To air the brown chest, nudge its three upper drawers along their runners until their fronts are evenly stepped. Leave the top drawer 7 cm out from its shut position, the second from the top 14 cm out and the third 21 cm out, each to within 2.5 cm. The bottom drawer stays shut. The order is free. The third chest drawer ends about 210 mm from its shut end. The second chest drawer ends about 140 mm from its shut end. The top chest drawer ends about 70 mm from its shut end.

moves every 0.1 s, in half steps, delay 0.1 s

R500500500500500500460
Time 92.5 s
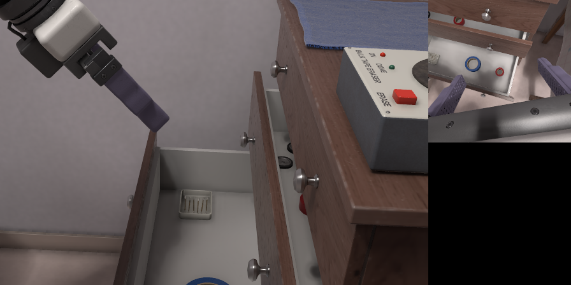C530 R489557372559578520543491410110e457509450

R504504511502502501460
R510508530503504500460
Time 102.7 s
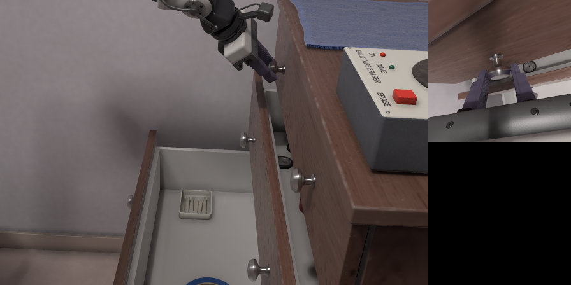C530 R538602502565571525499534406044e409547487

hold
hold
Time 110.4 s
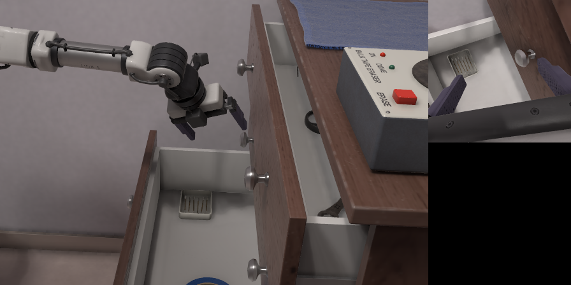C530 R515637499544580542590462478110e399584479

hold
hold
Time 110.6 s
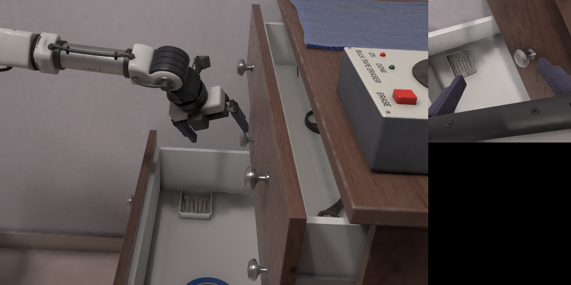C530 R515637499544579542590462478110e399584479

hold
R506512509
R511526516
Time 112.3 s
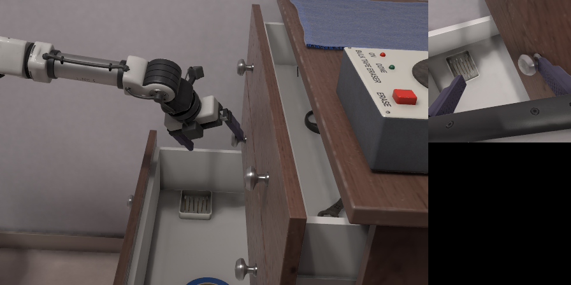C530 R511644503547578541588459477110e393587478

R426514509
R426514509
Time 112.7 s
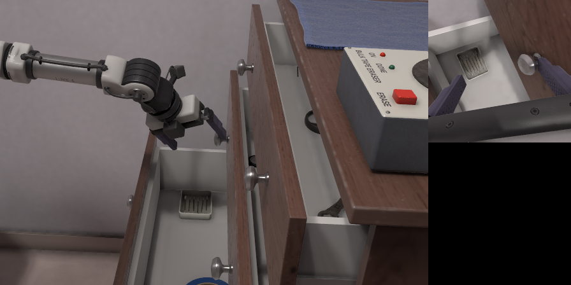C530 R502644503548578541588458477110e383588477

R437514511
R446514509
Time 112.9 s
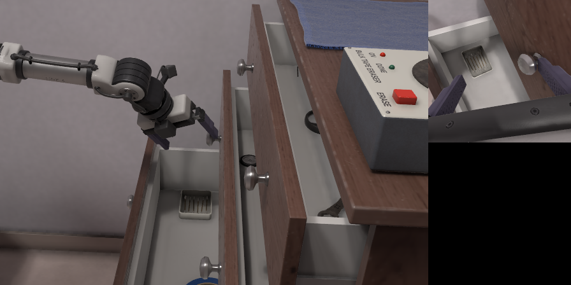C530 R498644503548577541588458476110e380588477

R458514509
hold
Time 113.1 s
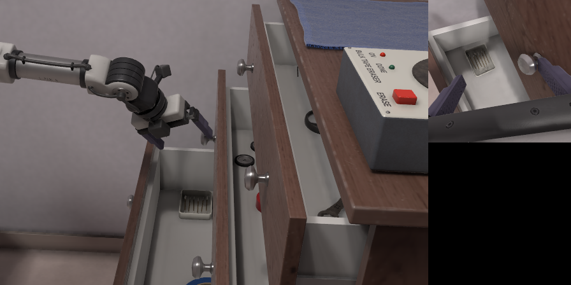C530 R496644503548577541588458477110e378588476

hold
R483502502
R491488496
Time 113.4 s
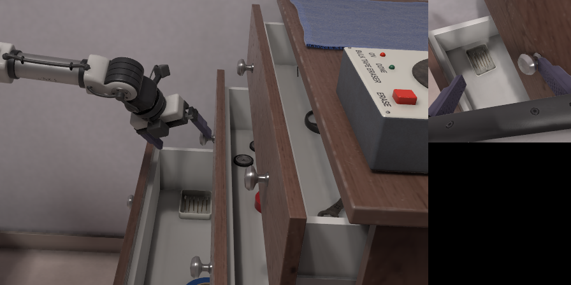C530 R496644503548578541588458477110e378588476

R487474488
R473466482
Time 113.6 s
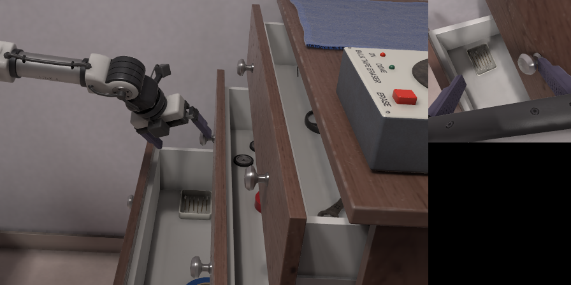C530 R496643502545579542589461478110e378586477

R448480486498502499500
R422506494497502498500
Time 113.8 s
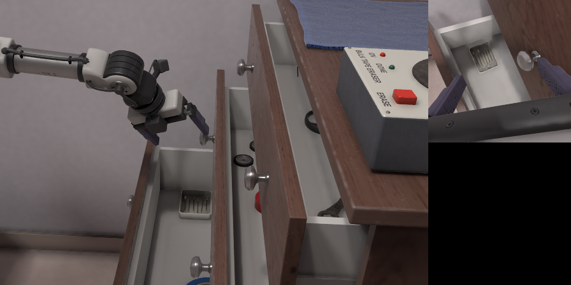C530 R493639500545579542589461478110e374585477

R407530501495502496500
R404544501496502495500
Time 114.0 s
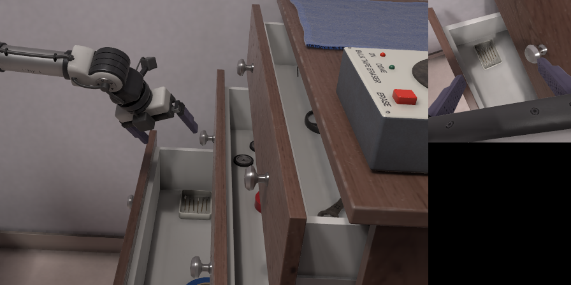C530 R484640500546579541589460478110e364585474

R407556501495502494500
R413564500495504494500
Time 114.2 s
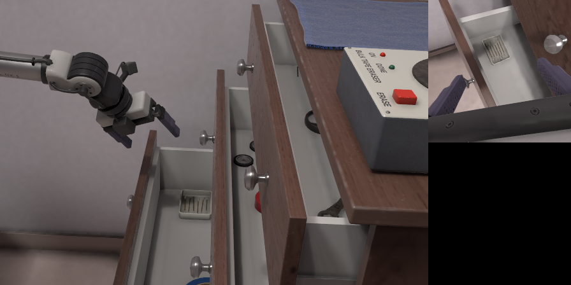C530 R475645500548578539588458477110e354586469

R419572502496504495500
R423578503496502495500
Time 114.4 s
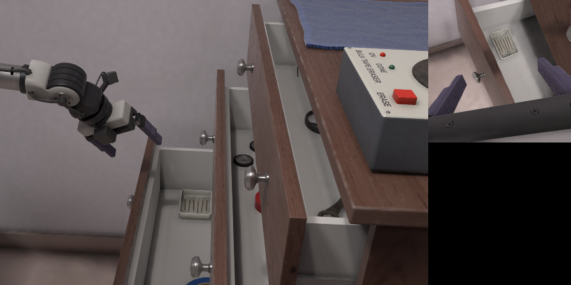C530 R466652500550578537586455477110e347587464

R434582501496502495500
R446582502496502495500
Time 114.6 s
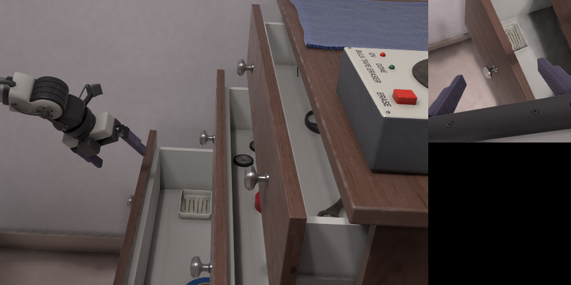C530 R459660501552577536585453477110e342588460

R462574501495502496500
R474558501497502498500e495514484
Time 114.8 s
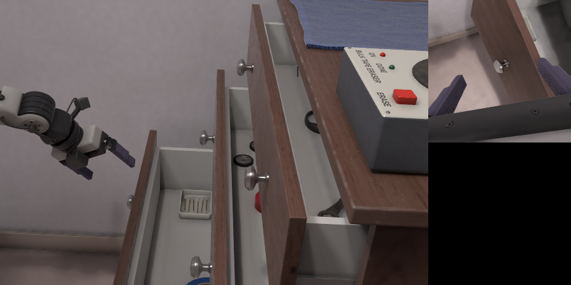C530 R454668501554577535584452477110e341589457

R487532500
hold
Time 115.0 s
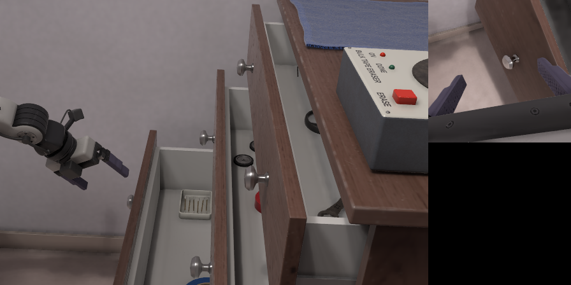C530 R452673501554577534584451477110e341591456

R502502501500500500500
hold
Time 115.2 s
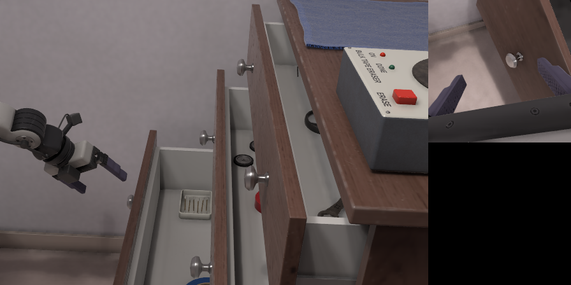C530 R451674501555577534584451476110e341591456

hold
R514508501
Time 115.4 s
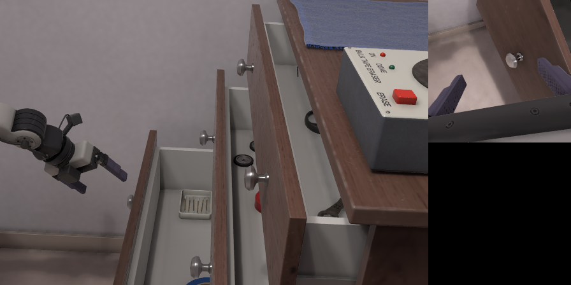C530 R452674501555577534584451476110e341591456

R528518499
R534520498
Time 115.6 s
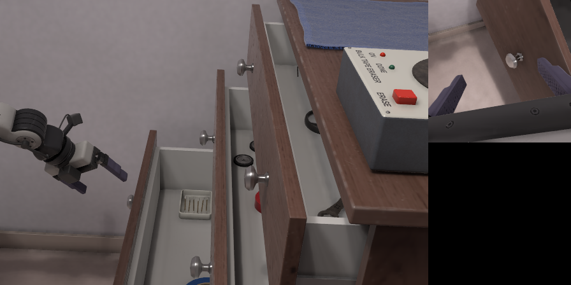C530 R453675501555577534584451476110e343593457

R530514500
R529504502
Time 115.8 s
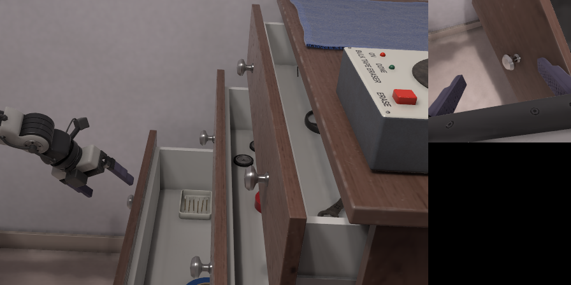C530 R457677501555577533584451477110e346595457

R530502500
R537500500
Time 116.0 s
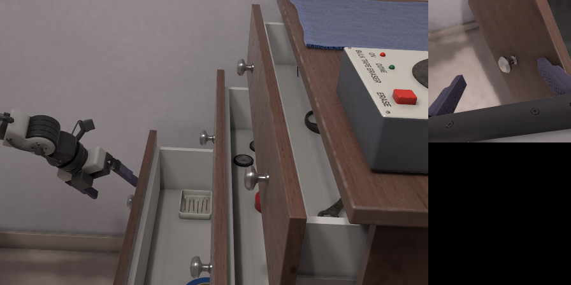C530 R458677501554577534584451476108e347595457

R554502501
R572502501
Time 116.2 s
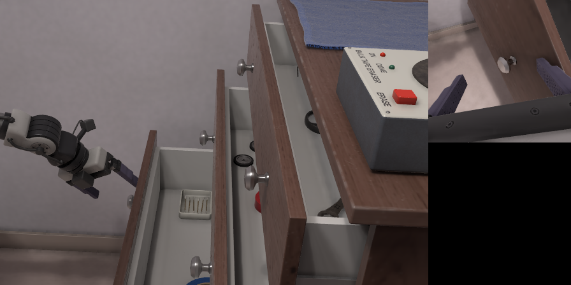C530 R459677501555577533584451476107e348596458

R577502500
R577500500
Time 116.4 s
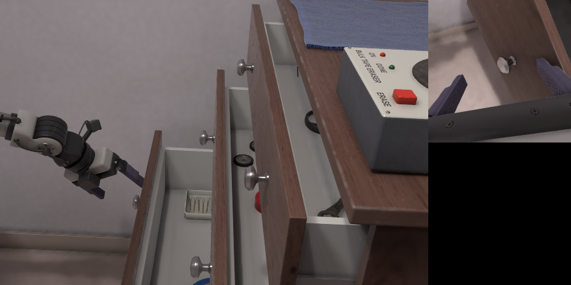C530 R465677501555577533583450476107e352597459

R577500500
R576500502e562528511
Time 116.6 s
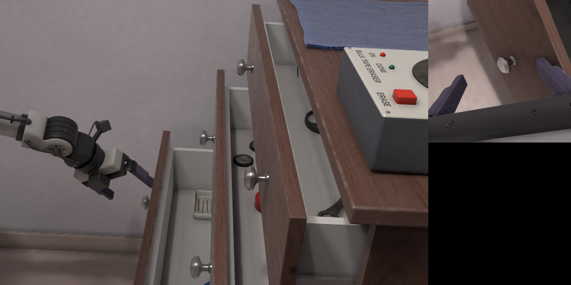C530 R470677501555577533584451476107e357599461

R572500501
R564500501
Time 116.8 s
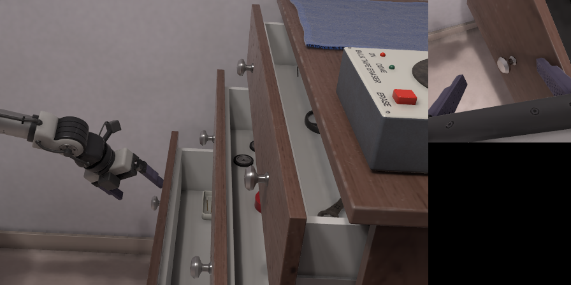C530 R475677501555577533584451476107e361601461

R554500501
R542500501
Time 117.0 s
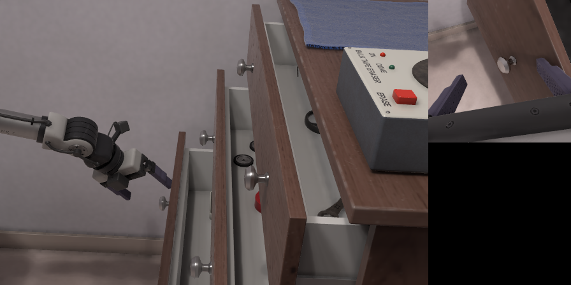C530 R479677501555577533584451476107e364602462

hold
hold
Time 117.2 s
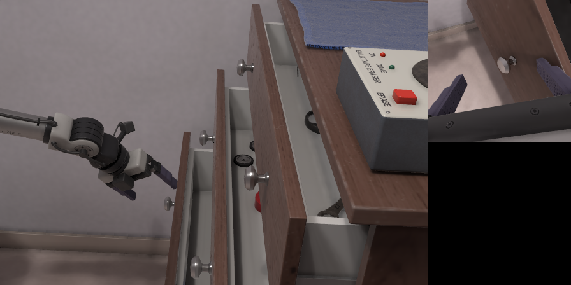C530 R480677500555577533584451476107e364602462

hold
R502498501
R476492502
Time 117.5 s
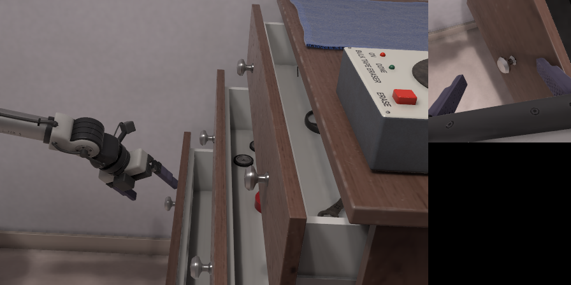C530 R480677501555577533583451476108e364602462

R446470502
R422450501
